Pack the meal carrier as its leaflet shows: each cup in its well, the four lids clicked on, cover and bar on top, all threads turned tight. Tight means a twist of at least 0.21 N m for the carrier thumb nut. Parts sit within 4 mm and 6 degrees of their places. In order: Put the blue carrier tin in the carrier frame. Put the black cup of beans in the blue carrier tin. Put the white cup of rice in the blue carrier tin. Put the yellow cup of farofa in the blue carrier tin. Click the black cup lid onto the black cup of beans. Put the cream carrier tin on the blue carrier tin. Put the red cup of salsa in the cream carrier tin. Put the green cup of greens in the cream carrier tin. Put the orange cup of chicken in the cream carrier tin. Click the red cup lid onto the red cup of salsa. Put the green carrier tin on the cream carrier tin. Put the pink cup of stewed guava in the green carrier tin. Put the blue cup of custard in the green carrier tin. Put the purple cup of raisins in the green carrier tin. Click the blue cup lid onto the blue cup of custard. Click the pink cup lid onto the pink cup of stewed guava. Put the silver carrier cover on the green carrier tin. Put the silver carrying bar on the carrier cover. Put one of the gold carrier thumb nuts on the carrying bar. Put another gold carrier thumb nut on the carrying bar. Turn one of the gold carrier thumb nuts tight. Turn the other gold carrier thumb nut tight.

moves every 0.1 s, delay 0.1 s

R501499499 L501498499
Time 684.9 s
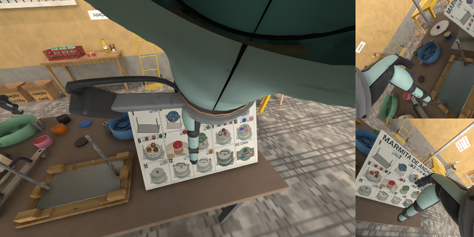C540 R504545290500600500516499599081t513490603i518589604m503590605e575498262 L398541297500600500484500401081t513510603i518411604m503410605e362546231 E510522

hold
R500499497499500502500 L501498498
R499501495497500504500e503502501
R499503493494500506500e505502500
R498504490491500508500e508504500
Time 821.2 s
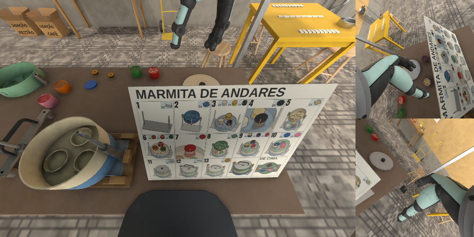C560 R600530296500600500483500599081t513490603i518589604m503590605e614506203 L505530302475595480422468447068t513501604i517421605m503421605e427495281 E500543

L483506528503491497500
L480516535504488497500
L479523538504487497500
L480527537504489497500
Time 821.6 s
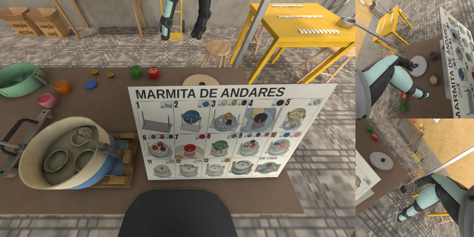C560 R600530296500600500483500599081t513490603i518589604m503590605e614506203 L500533313481596481428473436068t513501604i517421605m503421605e423499282 E500543

L480529536504490497500
L480529536504490498500
L480529535504491498500
L480529536504491498500
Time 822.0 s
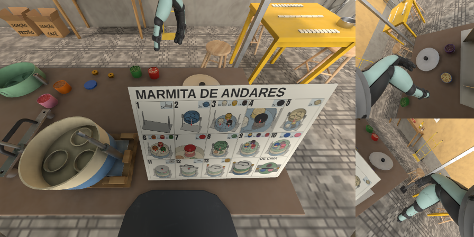C560 R600530296500600500483500599081t513490603i518589604m503590605e614506203 L492546330488598483439479423068t513501604i517421605m503421605e417507286 E500543

L481529536504491498500
L481529536504491498500e497518508
L481529536505490498500
L481529535505490499500
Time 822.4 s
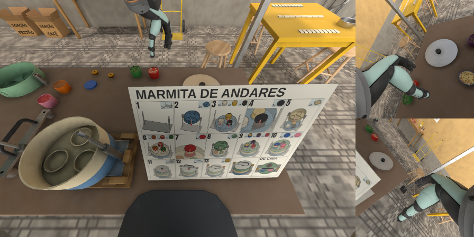C560 R600530296500600500483500599081t513490603i518589604m503590605e614506203 L484559347493599486450485415068t513501604i517421605m503421605e414515290 E500543

L480530535505491499500
L481530536505490499500
L482531535505489499500
L482533533506489498500
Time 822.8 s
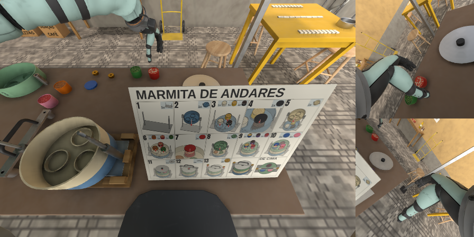C560 R600530296500600500483500599081t513490603i518589604m503590605e614506203 L476573363497600491463491408068t513501604i517421605m503421605e415525294 E500543

L483534531506488498500
L485533527505490499500
L489532521504494500500
L493525512503497500500e509516506
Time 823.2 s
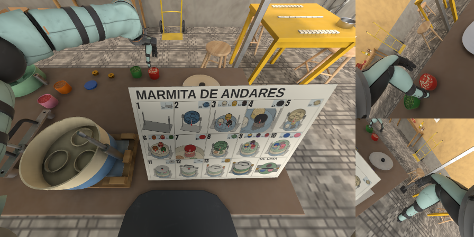C560 R600530296500600500483500599081t513490603i518589604m503590605e614506203 L469589377500600497479497402068t513501604i517421605m503421605e418535297 E500543

L497515505502498500500
L499506501
hold
hold
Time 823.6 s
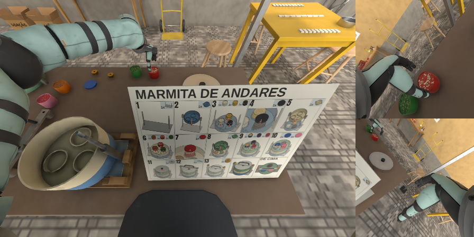C560 R600529296500600500483500599081t513490603i518589604m503590605e614506203 L467596381500600500482500402068t513501604i517421605m503421605e420538298 E500543

hold
L499504498t500498500i500501500
L499510497m500502500
L500516497
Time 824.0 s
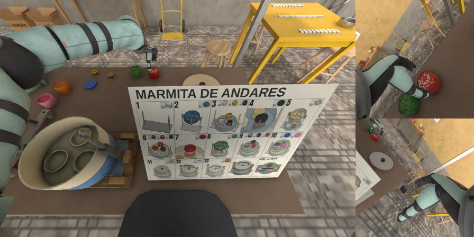C560 R600529296500600500483500599081t513490603i518589604m503590605e614506203 L467597381500600500482500402068t513501604i517421605m503421605e420539298 E500543

L500520498
L499517498
L499510498
L499504499
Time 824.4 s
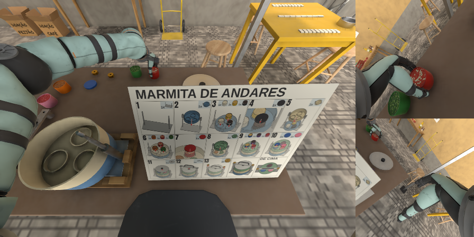C560 R600529296500600500483500599081t513490603i518589604m503590605e614506203 L467606380500600500482500402065t513499604i517422605m503422605e420543299 E500543

hold
hold
hold
Lt499494500i501506500m500506500
Li501511500m500510500
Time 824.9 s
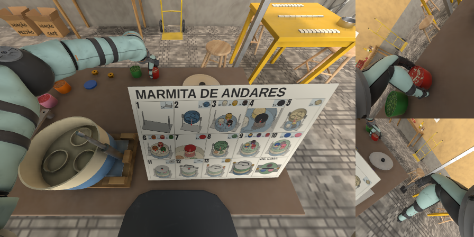C560 R600529296500600500483500599081t513490603i518589604m503590605e614506203 L467607381500600500482500402064t513499604i517422605m503422605e420544299 E500543

Lt500494500i500505500m500505500
Lt500494500i500505500m500505500
Lt500499500i500503500
Lt500496500m500502500
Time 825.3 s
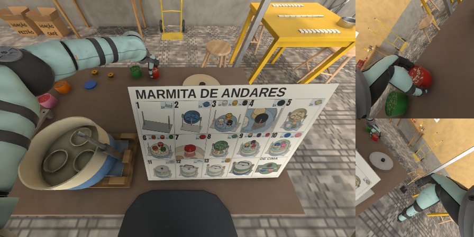C560 R600529296500600500483500599081t513490603i518589604m503590605e614506203 L467607381500600500482500402050t513493604i518430605m503431605e420544299 E500543

Lt500491500i500506500m500502500
Lt501487499i499507499m500503499
hold
L499497498t501487499i499509499m501505499
L500493498
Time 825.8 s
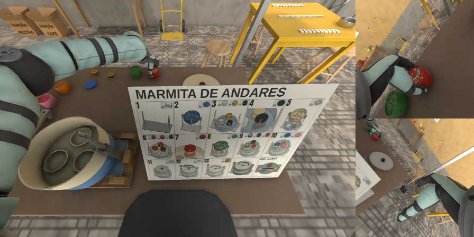C560 R600529296500600500483500599081t513490603i518589604m503590605e614506203 L467607381500600500482500402048t513492604i518431605m503431605e420544299 E500543

L500489499
L497481495500501500500
L494469488500504500500
L490466479500509499500e476480490
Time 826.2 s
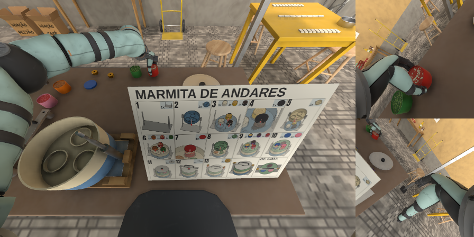C560 R600529296500600500483500599081t513490603i518589604m503590605e614506203 L466601379500600500481500402048t513492604i518431605m504431605e419542298 E500543

L486471471500512499500e468482485
L483476464500514500500e464485481
L480479459499517500500
L479480456499518500500
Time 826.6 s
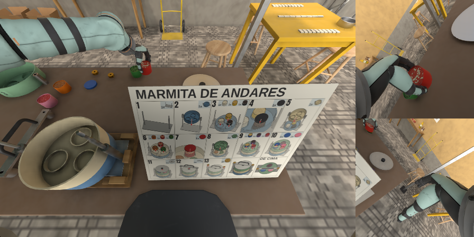C560 R600529296500600500483500599081t513490603i518589604m503590605e614506203 L460589366500600501462501407048t513492604i518431605m504431605e405533291 E500543

L478482454499517500500
L477483452499516500500
L477483451499516500500
L477484451498516500500
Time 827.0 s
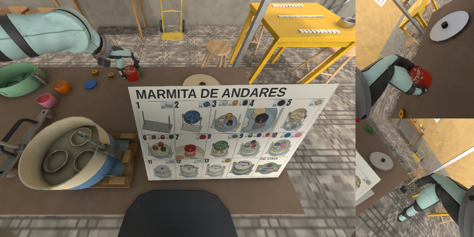C560 R600529296500600500483500599081t513490603i518589604m503590605e614506203 L451582346500600502441501420048t513492604i518431605m504431605e387529277 E500543

L477484452498516500500
L478483452498516500500
L478484452498515500500
L478484452499515500500
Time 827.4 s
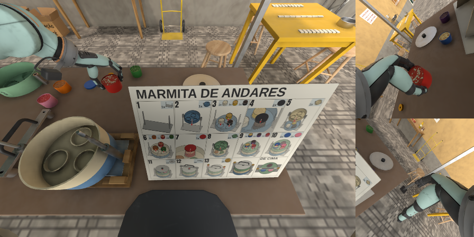C560 R600529296500600500483500599081t513490603i518589604m503590605e614506203 L441575326500600501424501436048t513492604i518431605m504431605e375527259 E500543

L477484452499516500500
L478485453499517500500
L479486454498518500500
L480490457498518500500
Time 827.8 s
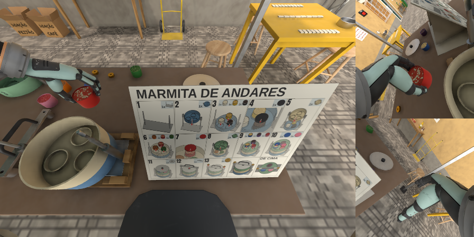C560 R600529296500600500483500599081t513490603i518589604m503590605e614506204 L431569305500600502410501456048t513492604i518431605m504431605e369525239 E500543

L482494461499517500500
L484503466499515500500
L487516473498512500500e499504481
L492521482498508500500
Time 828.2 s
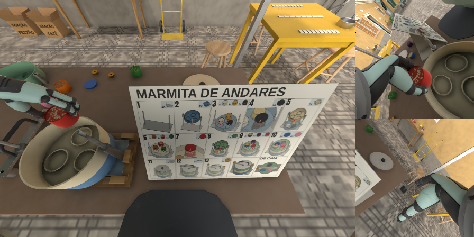C560 R600529296500600500483500599081t513490603i518589604m503590605e614506204 L424569290500600501402500478048t513492604i518431605m504431605e368525223 E500543

L496518492
L499511498
hold
hold
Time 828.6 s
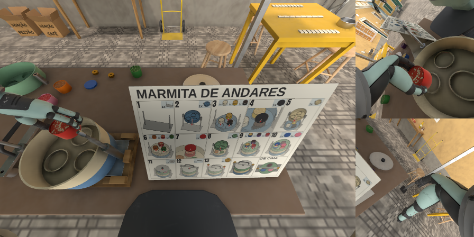C560 R600529296500600500483500599081t513490603i518589604m503590605e614506204 L422577287500600500401500483048t513492604i518431605m504431605e368526220 E500543

hold
L500499499
L500500499
L500504498
L500508498
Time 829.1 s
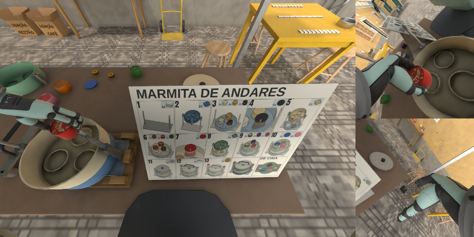C560 R600529296500600500483500599081t513490603i518589604m503590605e614506204 L422577287500600500402500483048t513492604i518431605m504431605e368526220 E500543

L500514498
L500518498
L500516499
L500510499
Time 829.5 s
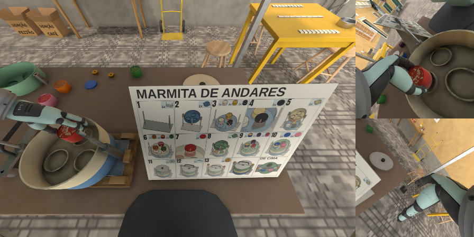C560 R600529296500600500483500599081t513490603i518589604m503590605e614506204 L422583286500600499402500483048t513492604i518431605m504431605e368526221 E500543

L500507499
L500506499
hold
hold
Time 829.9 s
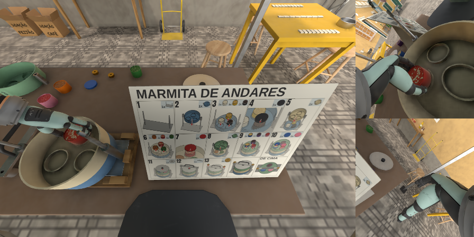C560 R600529296500600500483500599081t513490603i518589604m503590605e614506204 L422588286500600500402500483048t513492604i518431605m504431605e367526222 E500543

Lt500485499i501510500m499505500
L500500499t500483498i501511499m499506499
L500501499
hold
Lt501484498i499510499m500505499
hold
L499499499t501485499i499509499m501504500
Lt501486499
L500499500
L501498500
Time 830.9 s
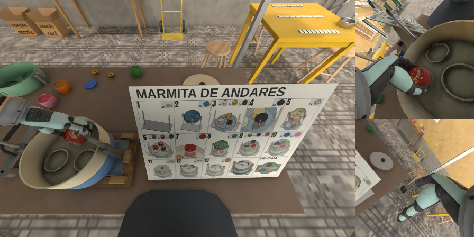C560 R600530296500600500483500599081t513490603i518589604m503590605e614506204 L422588286500600500402500483048t513492604i518431605m503432605e367526222 E500543

L501498499
L500500498
hold
L500501499
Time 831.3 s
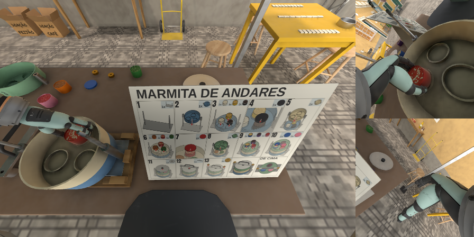C560 R600529296500600500483500599081t513490603i518589604m503590605e614506204 L422588286500600500402500483048t513492604i518431605m503432606e367526222 E500543

L500501499
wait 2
L500499498
L499499497
hold
L499498499
